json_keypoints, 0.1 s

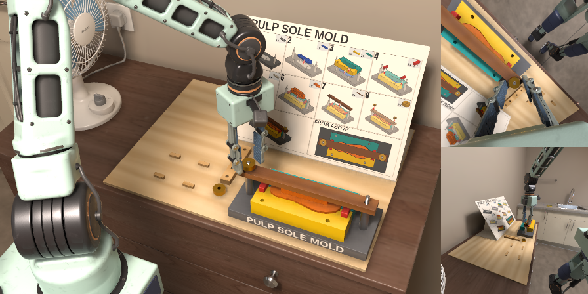R 413 -136 139, 0 1 -100, -84 54 1, 41. Base. Camera -317 -475 896, 65 36 -67, 42 -90 -8
{"arm": {"points": [413.5, -136.9, 258.7, 439.1, -152.5, 138.6, 387.6, -119.3, 138.9]}, "base": [0.0, 0.0, 0.000]}

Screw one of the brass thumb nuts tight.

{"arm": {"points": [413.7, -135.8, 258.7, 443.5, -138.6, 138.6, 382.7, -131.3, 138.9]}, "base": [-0.1, -0.1, 0.000]}
